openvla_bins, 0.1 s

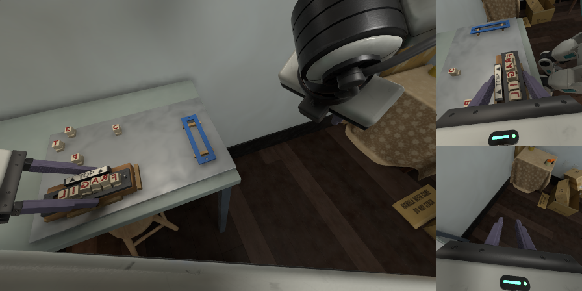R 218 -67 356, 49 7 87, 68 59 -43, 35. L -305 98 424, 66 19 73, 38 76 -53, 75. Base. Camera 442, 0 -59 -81

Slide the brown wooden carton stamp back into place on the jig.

128 128 128 128 128 128 69 128 127 129 129 127 127 180 128 128 128
